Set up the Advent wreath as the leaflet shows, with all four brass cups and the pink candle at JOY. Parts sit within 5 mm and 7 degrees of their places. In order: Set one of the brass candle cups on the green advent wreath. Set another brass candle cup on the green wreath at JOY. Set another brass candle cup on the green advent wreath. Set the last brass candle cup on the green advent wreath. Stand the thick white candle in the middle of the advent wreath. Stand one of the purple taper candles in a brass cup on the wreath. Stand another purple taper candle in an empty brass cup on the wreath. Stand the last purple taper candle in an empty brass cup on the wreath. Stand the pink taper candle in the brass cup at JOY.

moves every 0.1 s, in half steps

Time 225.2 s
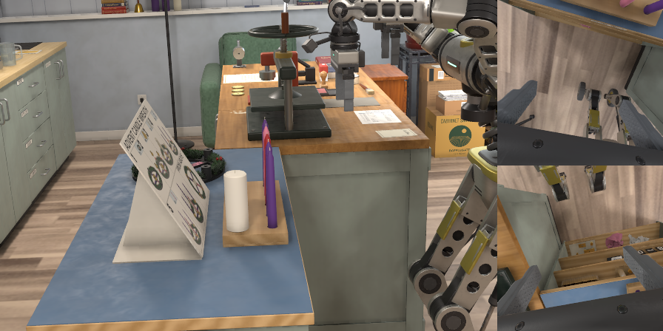C517 R592585742500600500504500400110e592542814 L550594657500600500497500600110e618543632

hold
R500494500 L500494500
R500480500e500482500 L500480500e500482500
R500464500e500464500 L500464500e500464500
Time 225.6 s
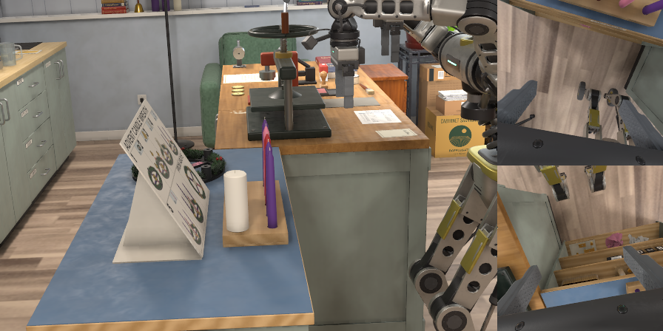C517 R592582742500600500503500400110e592541814 L550591657500600500497500600110e618542632

R500452500e500454500 L500452500e500454500
R500448500e502454499 L500448500e501454502
R500454500e502456499 L500452500e501456502
R500462500e500460500 L500462500e500460500
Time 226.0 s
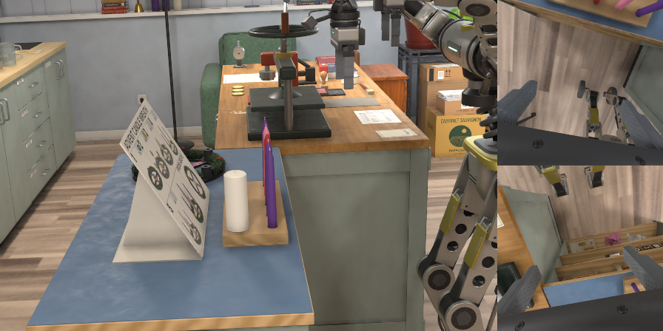C517 R592571742500600500503500400110e592531813 L550581657500600500497500600110e618532633

R500474500e497464502 L500474500e499464496
hold
hold
hold
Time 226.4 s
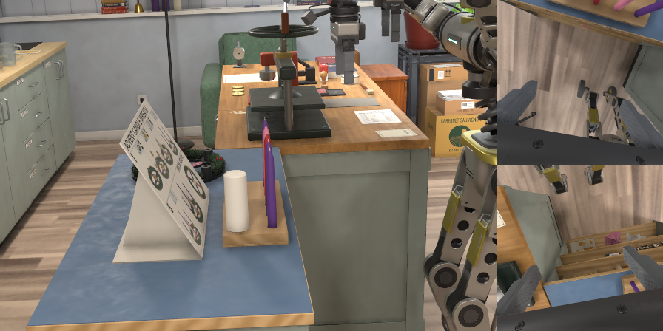C517 R592569742500600500503500400110e592527814 L550579657500600500497500600110e618527632

hold
hold
B500500501
B503500507
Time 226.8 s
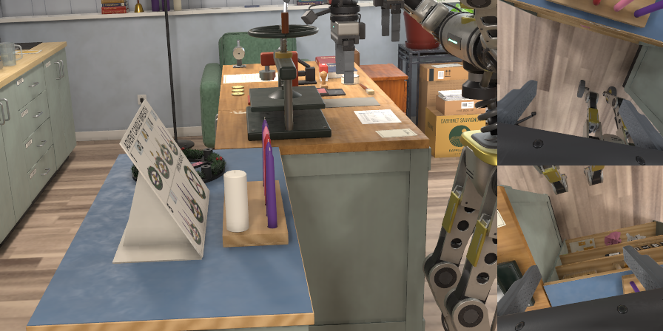C517 R592569742500600500504500400110e592527814 L550579657500600500496500600110e618527632

B506500517
B510500528
B514501538
L501500497 B518501547
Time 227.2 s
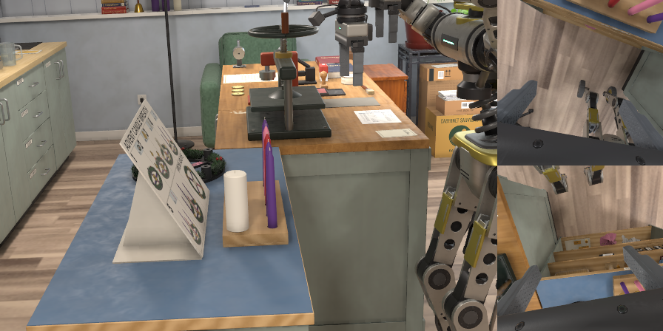C517 R587569736500600500513500401110e582527808 L553579647500600500487500599110e622527629

R499500498 B521501556
B524501564
R501500497 L502500499 B526502570
B527502575
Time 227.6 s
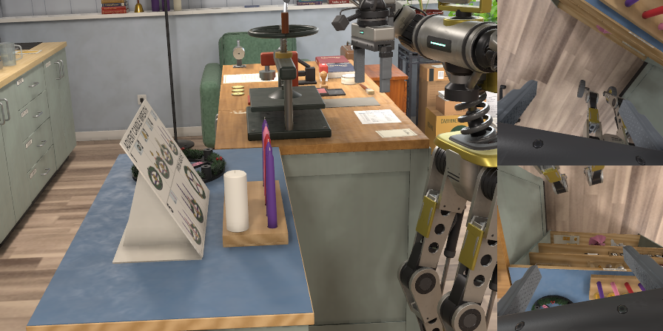C517 R579569719500600500532500405110e561527791 L563579626500600500468500595110e633528622

B528502578
B530502580
B530502581
B530502581
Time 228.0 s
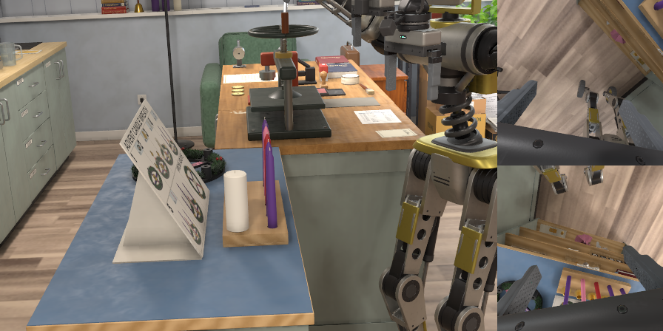C517 R573569698500600500553500415110e539527763 L580579604500600500447500585110e649528617

B529502579
B527502575
B525502569
B523502562
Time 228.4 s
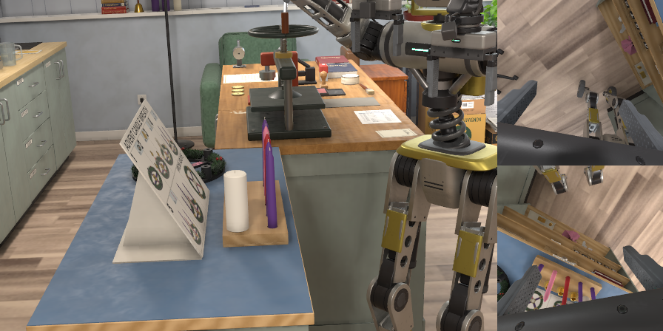C517 R572569678500600500570500429110e525527734 L599579587500600500430500571110e664528615

B520501555
B517501547
B514500538
R499500503 L498500501 B510500527
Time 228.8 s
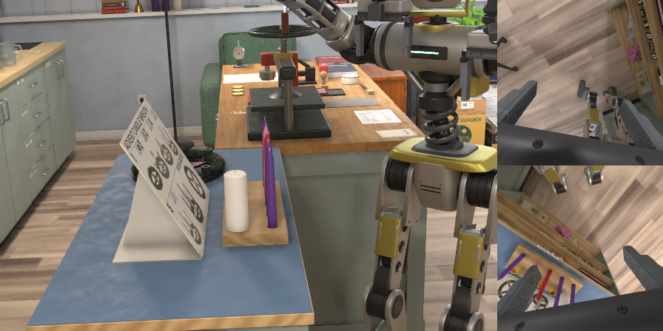C517 R574569666500600500579500439110e519527713 L613579580500600500421500561110e675528616

B506500517
L497498502 B503500505
B504500491
L498500501 B509500475
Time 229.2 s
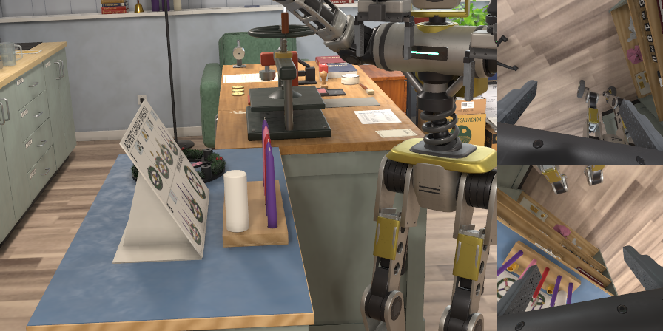C517 R573569665500600500579500439110e518527710 L612578579500600500421500561110e675527615

R496500501 B516499459
L496502498 B521499445
L494500499 B525499436
B527499431
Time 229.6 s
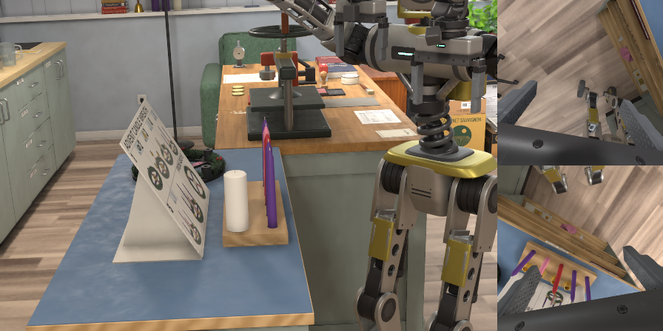C517 R559569667500600500568500427110e513527719 L582579575500600500432500573110e653527602

L498500501 B527498430
B525498434
B522498442
B517499454
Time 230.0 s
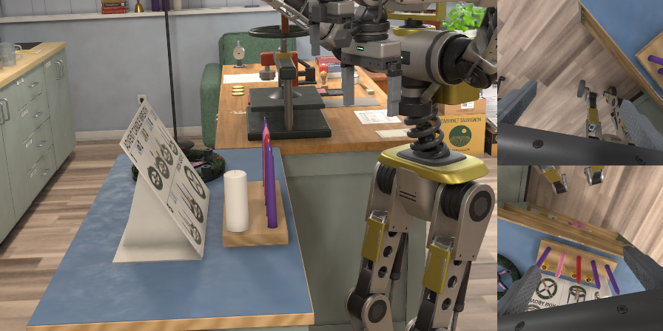C517 R543569672500600500553500415110e508527732 L549579577501600500447501585110e623527590

B512500469
L504500499 B505500486
R503500498 L506500498
hold
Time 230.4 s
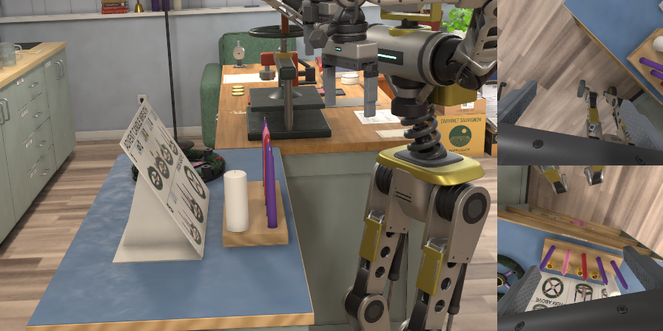C517 R541569673500600500550500413110e507527736 L543579579501600500450500587110e614527588

L502498499
hold
hold
hold
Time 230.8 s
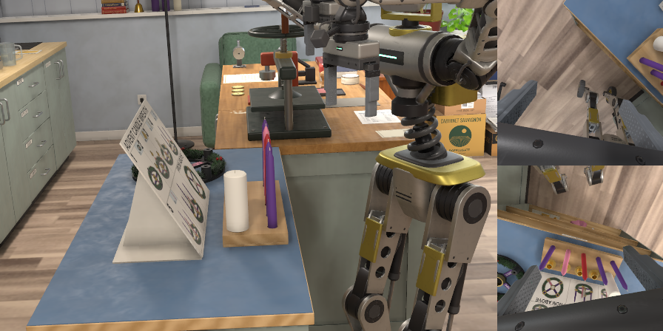C517 R541569673500600500550500413110e507527736 L543579578500600500450500587110e615527588

R482510495502512496460
R461522493504526492460
R437534493504540488460
R423542495504550485468
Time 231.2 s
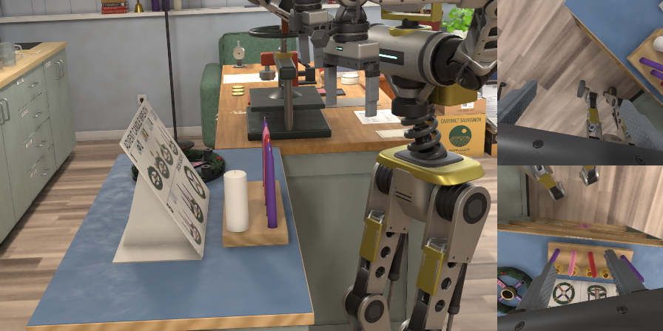C517 R531574672507600501529499404049e504530738 L543579578500600500450500587110e614527588

R417548499505554482500
R417552504503556483500e476538536
R420554512500556483500e480536545
R422554518497556482500
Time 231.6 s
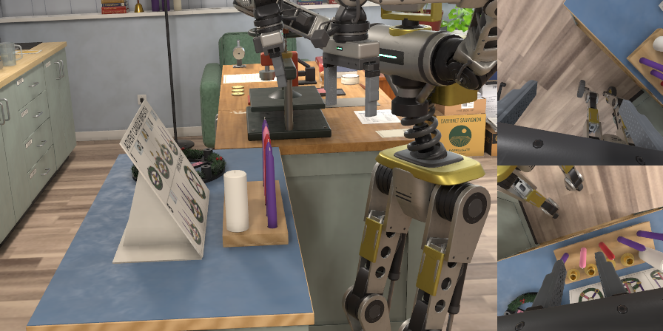C517 R514586673521598497489500401040e499539745 L543579578500600500450500587110e614527588

R424558521496556483500
R427560524496556483500
R432562528494554485500
R435564533491554484500
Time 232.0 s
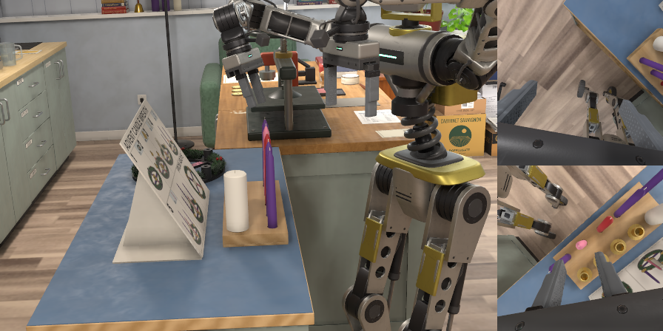C517 R498599679529594483450500414040e496549757 L543579578500600500450500587110e614527588

R439568535490556485500
R444572534488556486500e511542568
R451576534488556489500e517540571
R457580532486556490500e521544568
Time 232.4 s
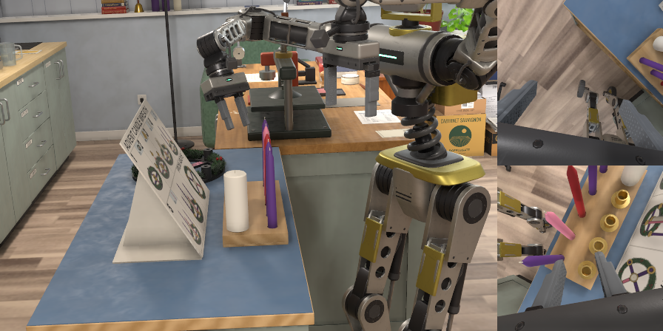C517 R487614686527589463419500442040e498559771 L543579578500600500450500587110e614527588

R465586527484554491500e522542560
R473588521484552494500
R482574513487544495500
R491554504491534497500
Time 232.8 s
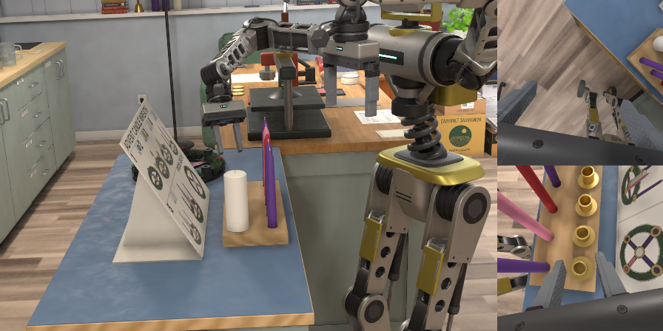C517 R481631690515583446404501474040e502567782 L543579578500600500450500587110e614527588

R496530501494518499500
hold
hold
hold
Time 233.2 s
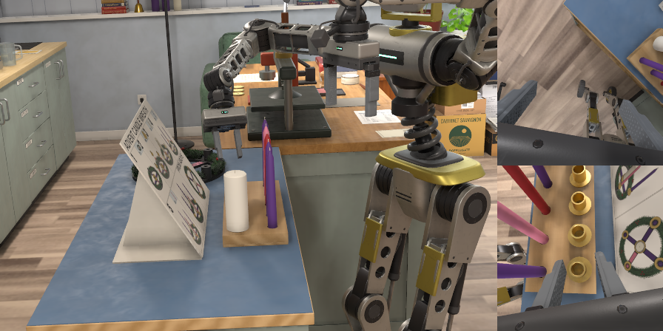C517 R481634690512582444402500479040e503569784 L543579578500600500450500587110e614527588

R512518499
R520540498
R518558497
R509564499
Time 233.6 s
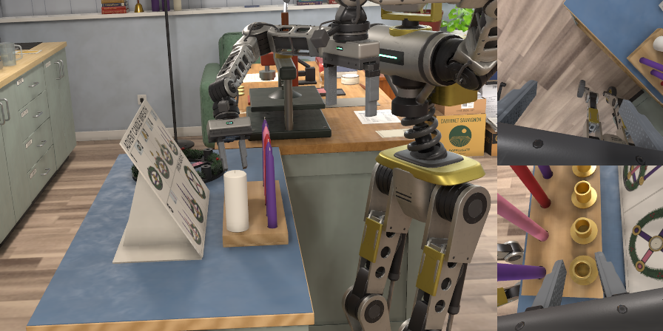C517 R484643689513582444402500478040e502571783 L543579578500600500450500587110e614527588

R503560501
R501548502
R500526500
R500510500
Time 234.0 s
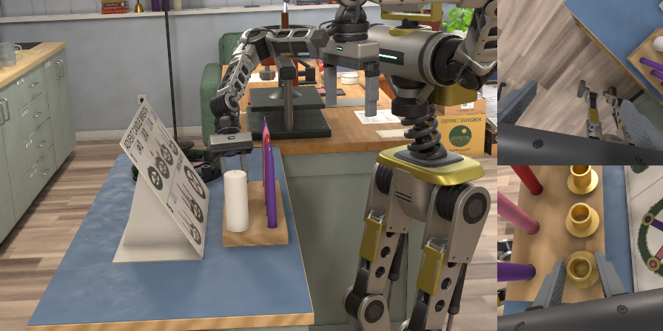C517 R484651689513582444402500478040e501575781 L543579578500600500450500587110e614527588

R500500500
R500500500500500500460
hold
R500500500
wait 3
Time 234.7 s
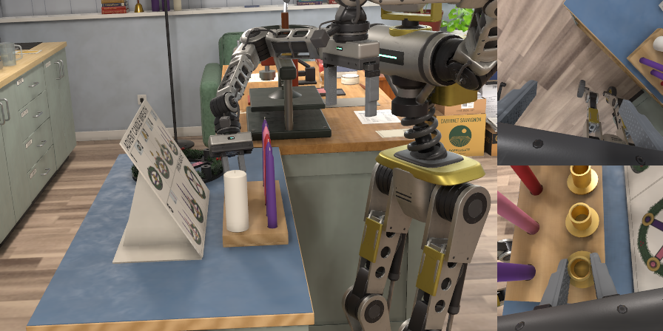C517 R484651689513582444402500478027e501575781 L543579578500600500450500587110e614527588

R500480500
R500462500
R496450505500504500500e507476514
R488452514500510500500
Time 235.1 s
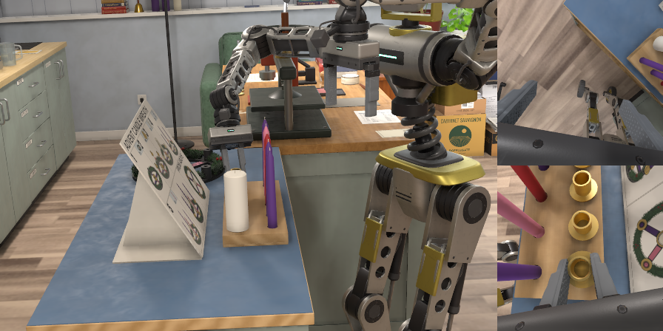C517 R484645690512582444402500479028e502572783 L543579578500600500450500587110e614527588

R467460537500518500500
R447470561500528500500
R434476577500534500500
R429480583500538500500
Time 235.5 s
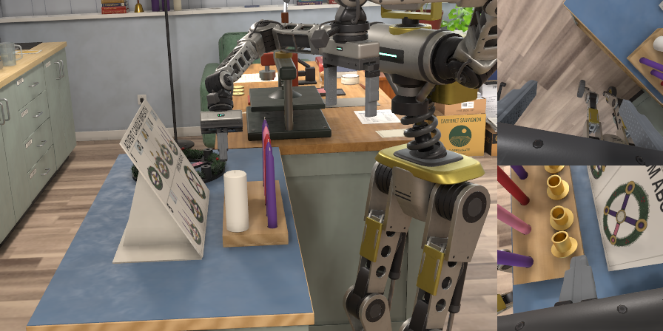C517 R474637701501582443400500498000e509570792 L543579578500600500450500587110e614527587

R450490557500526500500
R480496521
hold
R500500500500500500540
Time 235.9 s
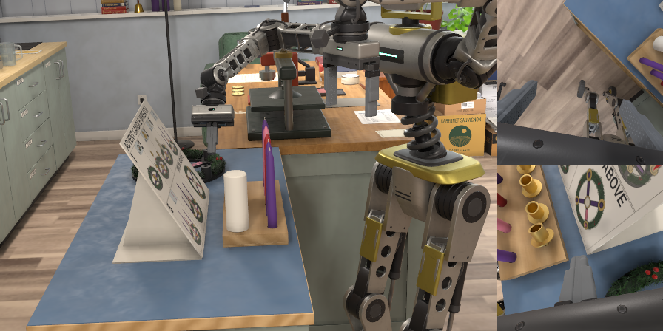C517 R468636709495582443400500510000e512571796 L543579578500600500450500587110e615527587

R505500494504498499500
R512500482512496499500
R523498467520494498500
R532498456529492499500
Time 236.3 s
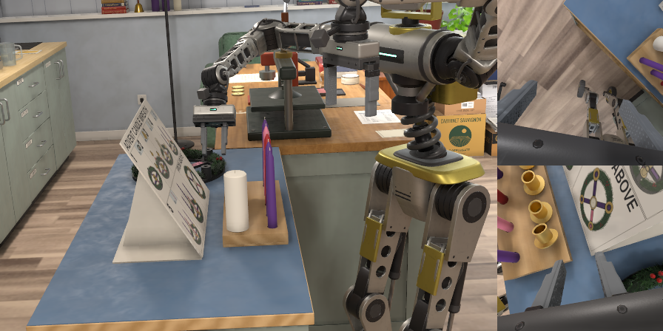C517 R470636705497586449400500507040e509570792 L543579578500600500450500587110e614527588

R538498449533490499500
R537498448536488499500
R537496448536488499500
R537496448534490500500e458466400
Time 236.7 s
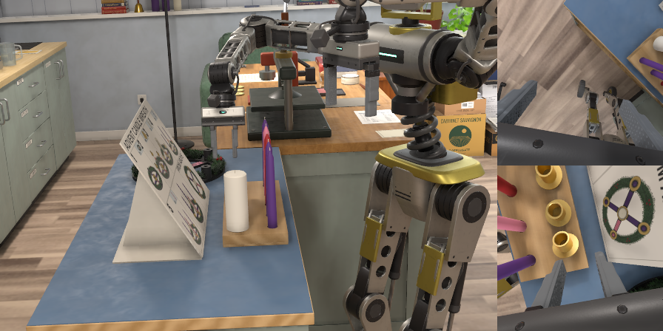C517 R478635694500596473400500499040e499565776 L543579578500600500450500587110e614527588

R531496457530492501500
R523496467524492500500
R515498480514494500500
R506498491506498501500
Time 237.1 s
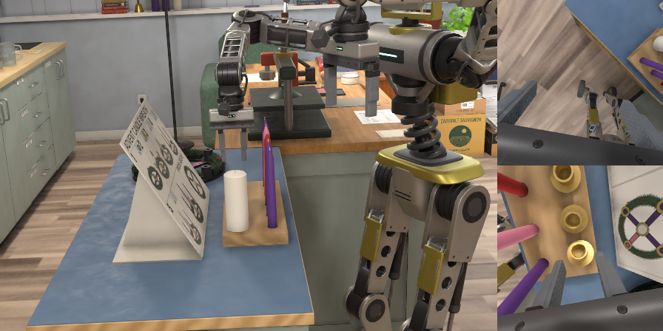C517 R484635687501600491400500493040e494560760 L543579578500600500450500587110e614527588

R502500499
hold
hold
R500512500
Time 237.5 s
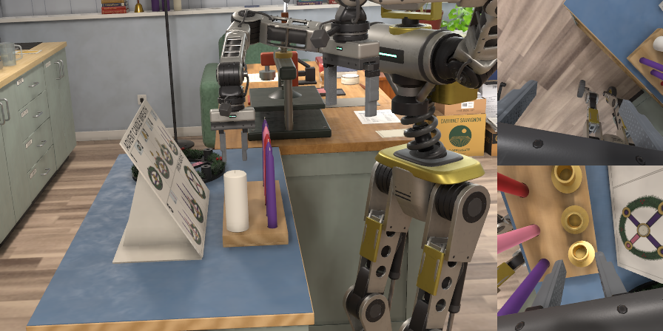C517 R484635686500600491400500493040e494560760 L543579578500600500450500587110e614527588

R502530499
R502546499499502498500
R502552499
R500550500
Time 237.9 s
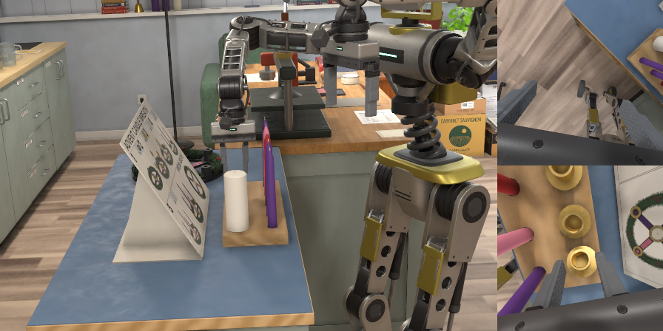C517 R484644686501600491400501494040e493564759 L543579578500600500450500587110e614527588

R500544500
R500530500
R500514500
hold
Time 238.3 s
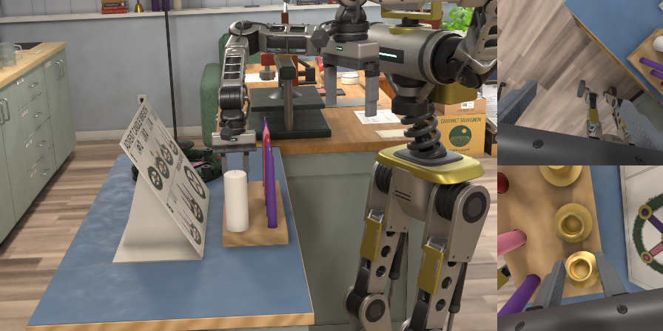C517 R484650686501600490400501494040e493567757 L543579578500600500450500587110e614527588

R500500500500500500460
hold
hold
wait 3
R500480500
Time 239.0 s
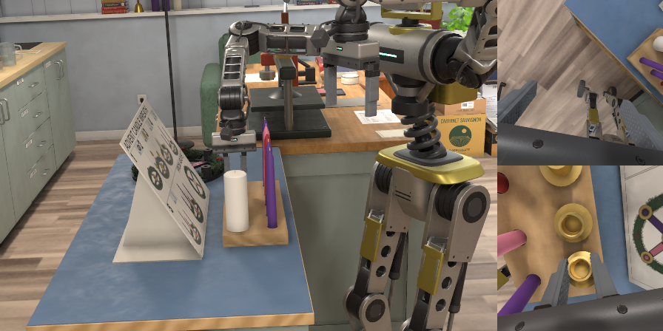C517 R484650686501600491400501494028e493567757 L543579578500600500450500587110e614527588

R498462501
R496454505498504501500
R489456512496508501500e508476526
R472462534493518500500
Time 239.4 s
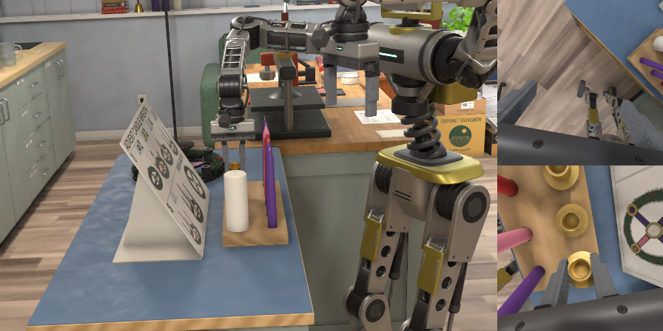C517 R483641687500599489400500497028e494563761 L543579578500600500450500587110e614527588

R455470558490526500500
R444478573488532501500
R437484578487534502500
R434488580486534505500
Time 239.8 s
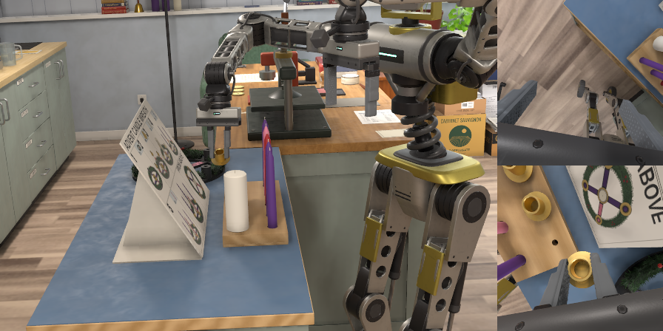C517 R472636702497598481402500519028e499563777 L543579578500600500450500587110e614527588

R433490583486534505500
R433492583486534505500
R433492583487534506500
R433494583487534506500
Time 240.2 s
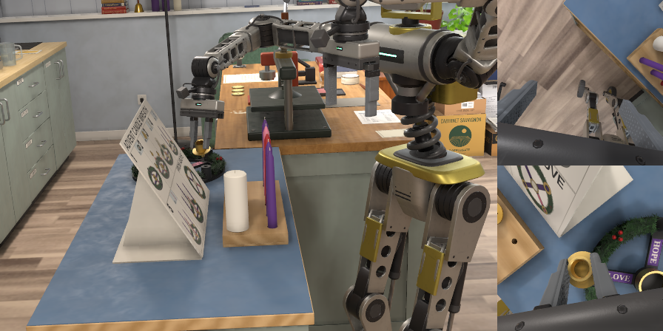C517 R457634719487595472410500543028e508567790 L543579578500600500450500587110e615527587

R433496583489536508500
R432496584489536508500
R432496584490534510500e525502522
R433498586490534510500
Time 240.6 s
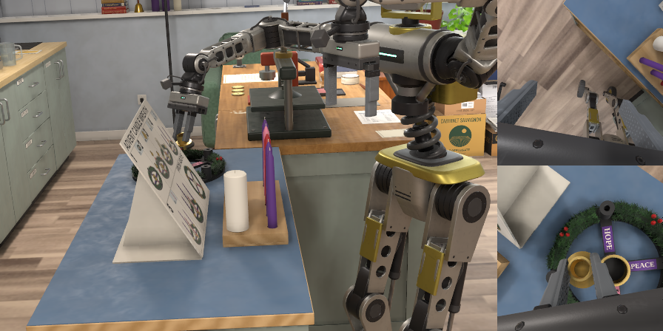C517 R443633737474592469424500565028e514569797 L543579578500600500450500587110e615527587

R432498584491534511500
R433502586491534511500
R431504587492534513500
R433506586492534513500
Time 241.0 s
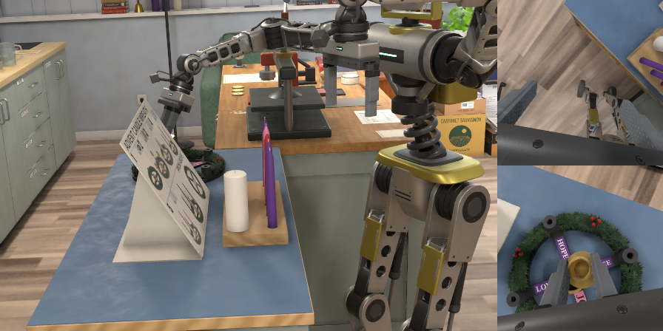C517 R428633756459587471442500582028e516570799 L543579578500600500450500587110e615527587

R437510581494534512500
R450518564495528511500
R466522543498520508500
R483514521501510504500
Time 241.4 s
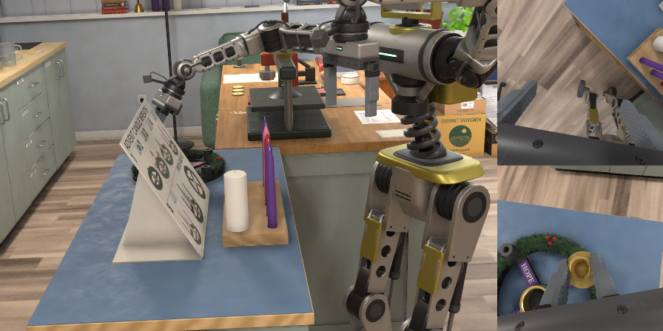C517 R417637770448582477460500592028e514572797 L543579578500600500450500587110e615527587

R495504506498504501500
hold
R502500499500500500500
hold
